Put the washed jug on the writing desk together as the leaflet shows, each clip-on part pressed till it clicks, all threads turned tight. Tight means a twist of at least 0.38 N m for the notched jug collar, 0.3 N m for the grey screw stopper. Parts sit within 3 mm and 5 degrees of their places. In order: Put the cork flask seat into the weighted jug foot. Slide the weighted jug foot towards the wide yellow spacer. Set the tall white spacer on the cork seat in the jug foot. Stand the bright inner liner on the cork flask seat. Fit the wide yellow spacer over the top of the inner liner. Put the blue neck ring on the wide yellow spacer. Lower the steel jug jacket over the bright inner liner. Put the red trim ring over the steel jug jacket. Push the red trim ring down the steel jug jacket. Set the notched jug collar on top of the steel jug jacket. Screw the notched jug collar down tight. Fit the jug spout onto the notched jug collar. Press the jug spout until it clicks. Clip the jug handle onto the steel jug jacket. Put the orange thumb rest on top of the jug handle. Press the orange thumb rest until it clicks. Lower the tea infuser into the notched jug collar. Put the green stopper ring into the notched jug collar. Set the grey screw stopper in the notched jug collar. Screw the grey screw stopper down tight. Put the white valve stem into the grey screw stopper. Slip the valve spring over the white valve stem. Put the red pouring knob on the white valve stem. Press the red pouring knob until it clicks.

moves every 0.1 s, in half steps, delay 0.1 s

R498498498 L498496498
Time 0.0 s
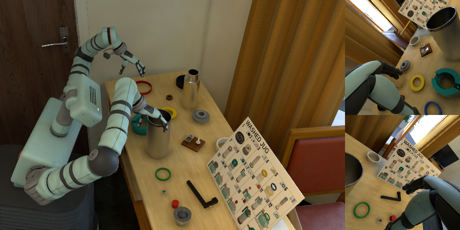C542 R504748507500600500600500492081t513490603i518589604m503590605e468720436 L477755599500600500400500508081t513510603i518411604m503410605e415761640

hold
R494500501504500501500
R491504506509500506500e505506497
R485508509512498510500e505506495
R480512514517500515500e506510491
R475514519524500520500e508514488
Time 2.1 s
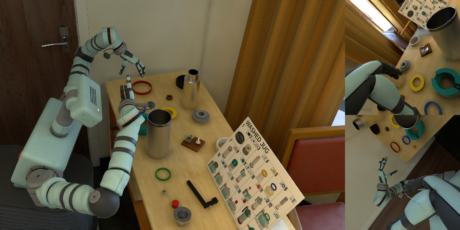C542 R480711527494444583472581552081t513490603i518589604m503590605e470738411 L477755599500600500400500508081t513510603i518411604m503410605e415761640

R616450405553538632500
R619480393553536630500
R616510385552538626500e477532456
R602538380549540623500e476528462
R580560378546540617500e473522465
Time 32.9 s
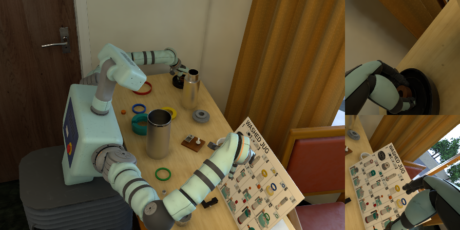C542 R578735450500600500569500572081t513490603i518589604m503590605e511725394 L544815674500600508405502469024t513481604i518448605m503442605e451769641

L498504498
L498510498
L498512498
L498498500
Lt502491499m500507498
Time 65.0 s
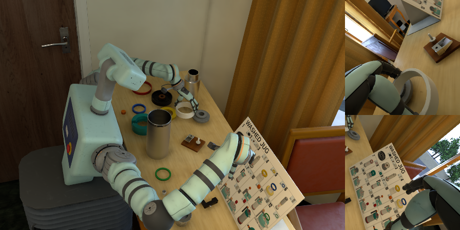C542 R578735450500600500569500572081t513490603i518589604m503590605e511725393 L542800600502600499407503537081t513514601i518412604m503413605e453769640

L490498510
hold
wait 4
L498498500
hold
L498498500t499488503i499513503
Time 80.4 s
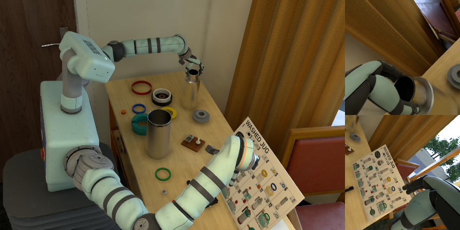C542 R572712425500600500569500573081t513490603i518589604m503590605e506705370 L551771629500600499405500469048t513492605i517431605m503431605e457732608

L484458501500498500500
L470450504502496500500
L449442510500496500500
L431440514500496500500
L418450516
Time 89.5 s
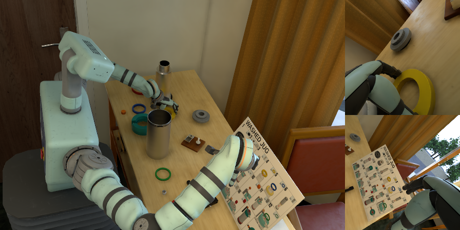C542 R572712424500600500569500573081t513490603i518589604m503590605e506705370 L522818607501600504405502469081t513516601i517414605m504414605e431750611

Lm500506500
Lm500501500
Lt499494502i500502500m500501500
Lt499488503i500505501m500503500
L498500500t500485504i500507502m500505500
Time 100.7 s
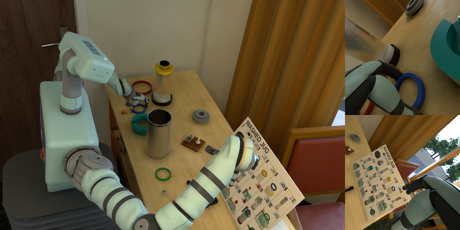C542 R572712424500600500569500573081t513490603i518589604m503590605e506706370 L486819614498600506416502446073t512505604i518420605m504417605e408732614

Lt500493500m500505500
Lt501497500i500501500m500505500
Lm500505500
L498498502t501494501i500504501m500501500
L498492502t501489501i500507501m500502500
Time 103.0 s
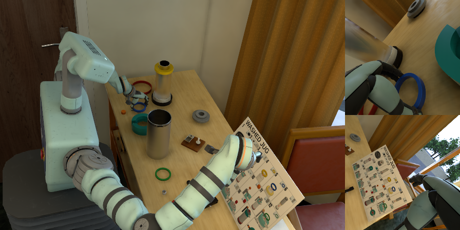C542 R571713426500600500569500573081t513470590i518609590m503610591e506706370 L486815614498600506416501446065t512500604i518423605m503422605e408729614

R471520557500494500500t500509506i500494504m500496502 L517440495500512500500
R462528575500492500500t501525512i499483507m500490504 L525418491500516500500
R456530586500490500500t500500501i500498501m500499501 L526404489500520500500
R453532593502490500500t500510505i500493504m500495503 L526396489500522500500
R454534595502490500500t500485491i500511495m500505499 L526394489500520500500
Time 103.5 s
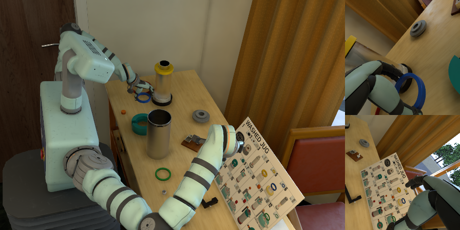C542 R562720445500600499563501577081t513484600i517598597m503604595e510708372 L492796612499600507409501459065t512500604i518423605m503422605e409716614

R453534593502492500500i500508496 L529394492498516500500
R453532593502492500500 L530394496498514500500
R453532593502492502500 L529398502500510498500
R451534593500492502500 L531400514500508498500
R451536591500492500500 L535412532
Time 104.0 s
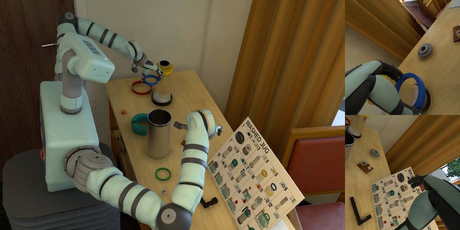C542 R549730471500600499557501582081t513472592i518606593m503607594e521712383 L500767611500600507404502471065t512500604i518423605m503422605e408701610

R451536591502492500500 L536428550
R453536591502494500500 L538450566
R453534591502494500500 L538470578500498500500
R453536589502494500500e532524589 L534488577500496500500e544546516
R452538587e527526593 L526506560502494500500
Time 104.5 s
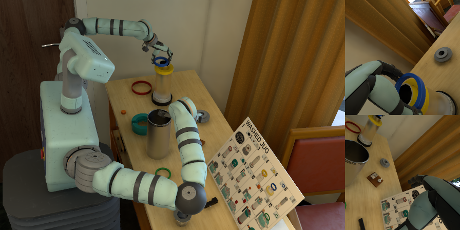C542 R536741497500600499552501585081t513472592i518606593m503607594e533716403 L511753629499600506404501472065t512500604i518423605m503422605e414709613

R450536587502496500500e520522592 L516516538502494500500
R450536585e513522595 L505524515502496500500
R452538585502496500500e505524597 L498520502
R452540585e498526594 L498508498502498500500
R452538585502498500500e491528596
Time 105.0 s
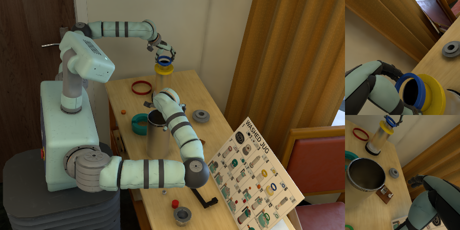C542 R523753522500600499549500587081t513472592i518606593m503607594e537721430 L514758636499600506405501469065t512500604i518423605m503422605e419715615

R453538583502498500500
R460536573
R467528558
R477522537
R489520515
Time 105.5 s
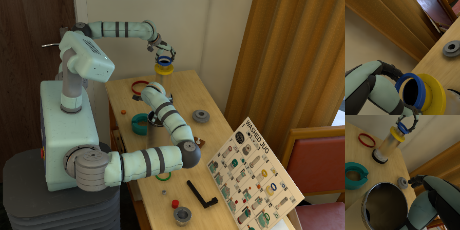C542 R512763542500600499548500588081t513472592i518606593m503607594e533727453 L514758637499600506405501469065t512500604i518423605m503422605e420715615

R496514503
R500506498
hold
hold
hold
hold
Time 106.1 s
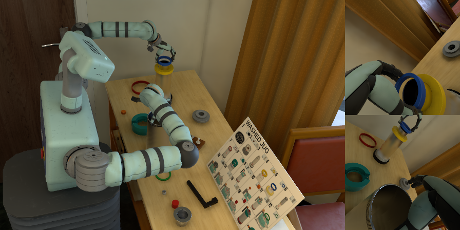C542 R511766544500600500548500588081t513472592i518606593m503607594e532729456 L514758636499600506405501469065t512500604i518423605m503422605e420715615

hold
R499496494 L499496494
hold
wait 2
L495496497501500494500
L493498493505500485500i498509500m501504500
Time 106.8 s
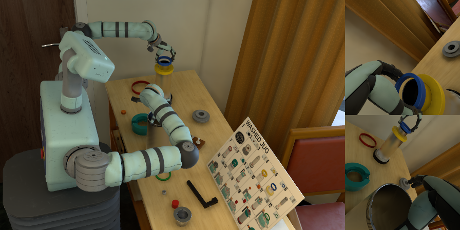C542 R511766543500600500548500588081t513472592i518606593m503607594e532729455 L515758636499600506405501469065t512500604i518423605m503422605e420715615

L490502492505500485500
L493504493502500491500
L500504498
L506502501
L508502500
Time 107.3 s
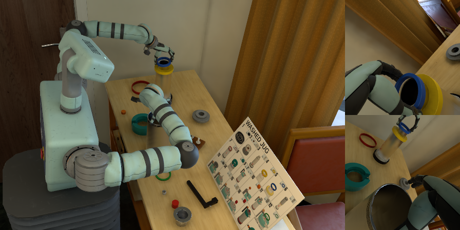C542 R511766543500600500548500588081t513472592i518606593m503607594e532729455 L514759636508599509406511468065t512500604i517423605m504422605e416713614

L504502497500500502500
L497504496499500506500
L497506496498500511500
L500506498496500513500
L500506498498500509500
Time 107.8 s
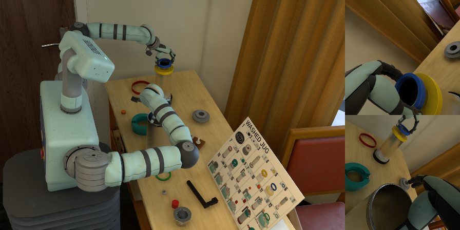C542 R511766543500600500548500588081t513472592i518606593m503607594e532729455 L515762636504600508405506468065t512500604i517423605m504422605e418716615

L499508496
L497508496
L497506496500500500500
L497506496
L498504498
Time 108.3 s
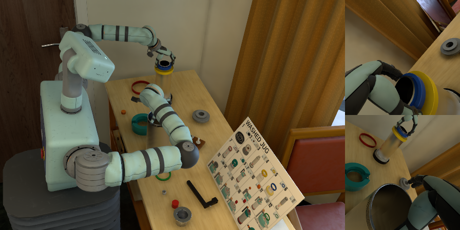C542 R511766544500600500548500588081t513472592i518606593m503607594e532729455 L515765636500600506405502468065t512500604i517423605m504422605e419717615

hold
hold
R500506498t500501502i500498502m500497502 Lt500489500i500507500m500503500
R499516496t500504504i500495504m500494504 Lt500496500i500503500m500501500
R499518496t500504503i500494504 Lt500501500i500499500m500499500
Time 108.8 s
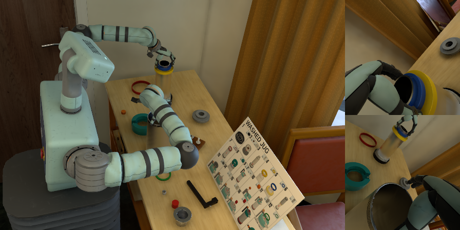C542 R511767543500600500548500588081t513473593i518606594m503606595e532730455 L515765636500600506405502468066t512501604i517423605m504422605e420718615

R499514496t500504502i500494504m500495503 Lt500501500i500499500m500499500
R497508496i500494503m500495503 Lt500502500i500498500m500498500
Rt500502501i500495503m500496503 L497494496t500502500i500498500m500497500
Rt500502502i500496503m500496503 L500482498t500505500i500494500m500494500
Rt500503502i500502499m500496503 L500466498t501506500i500492500m500493500
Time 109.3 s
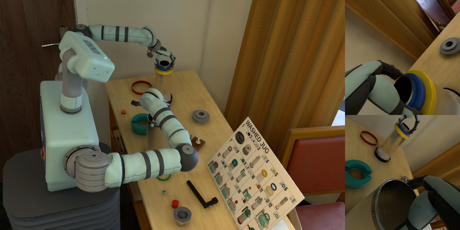C542 R511770543500600500548500588081t513478597i517597599m503598601e532732455 L515764636500600506405502468074t512505604i517419605m504418605e420717615

Rt500504503m500495503 L496462493500502500500t501503500
Rt500503502m500495503 L493460485
Rt500499499m500495503 L487454474498504500500i501501500
Rt500505502i500496502m500498500 L478448462498506500500
Rt500518506i500488505m500494500 L469438447498508500500
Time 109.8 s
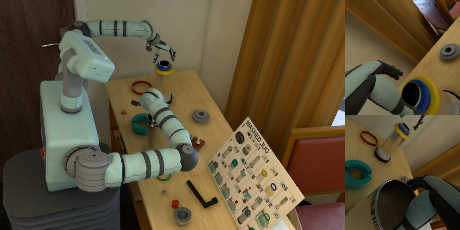C542 R511770543500600500548500588081t513480598i518599598m503593604e532732455 L512753631500600506404501471081t513508604i518414605m503413605e416711614

Rt500531507i500481506m500490500 L465430438496506499500
Rt501532506i500481505m500488501 L462428432496504499500
Rt501532505i499480505m500486502 L460430433496502501500
Rt501530505m501485502 L458430431494500501500
L458432433494496501500
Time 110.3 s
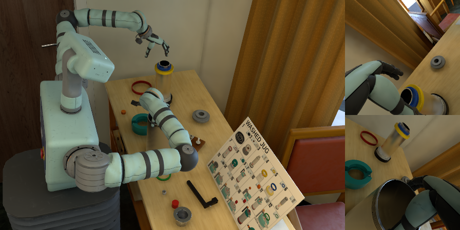C542 R511770543500600500548500588081t513486600i518595600m503593603e532732455 L503737615500600503403501474081t513508604i518414605m503413605e408698609

Rm501485502 L461438438496494501500
L465446446496494501500
L471460459496496501500
L482472473498496500500
L491484485
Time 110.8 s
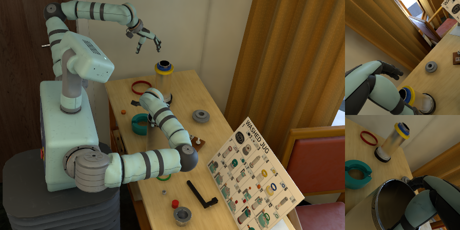C542 R511770543500600500548500588081t514485601i518595600m503593603e532732455 L494723601500600501405500470081t513508604i518414605m503413605e399687600

hold
R500498498t499529504m501484502
hold
R499496496
R499486496500500500500 L497496496
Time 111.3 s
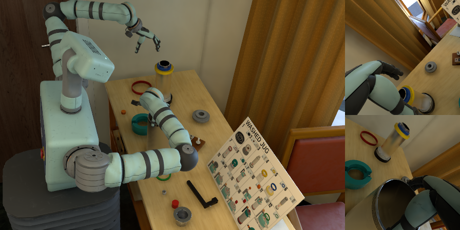C542 R511770543500600500548500588081t514487601i518596600m503595603e532732455 L494722600500600500405500469081t513508604i518414605m503413605e398686599

R502474498
R514464489500504500500t498527504i498478506m502482502
R528458478500508500500
R544450467500514500500
R557442458500520500500
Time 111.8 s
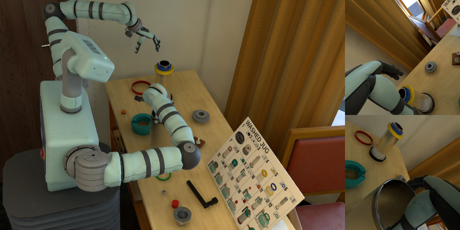C542 R517761539500600499553501585081t513486601i518596600m504594603e534725451 L494722600500600500405500469081t513508604i518414605m503413605e398686599

R564434453500522500500
R566434452500524500500
R566434452500526498500
R566434452500526498500
R566434452500526500500e501466463
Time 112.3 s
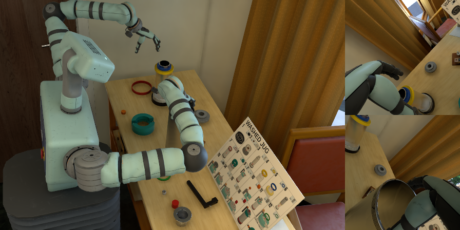C542 R534745528500600500570500572081t513485601i518595600m504594604e536715441 L494722600500600500405500469081t513508604i518414605m503413605e398686599

R566432450500526500500t499527504
R566434450500526498500
R566434450500526498500
R564434451500528500500
R564436451500528500500
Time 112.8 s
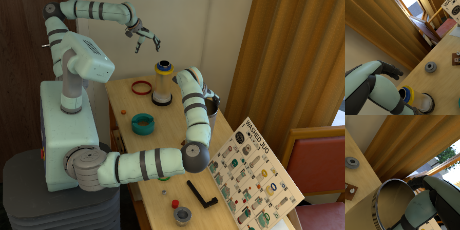C542 R555726514499600500587501549081t513486601i518595600m504594604e535702430 L494722600500600500405500469081t513508604i518414605m503413605e398686599

R566436450500530498500
R566434450500530498500
R566434450500530498500
R566436450500530498500
R560442453500528498500
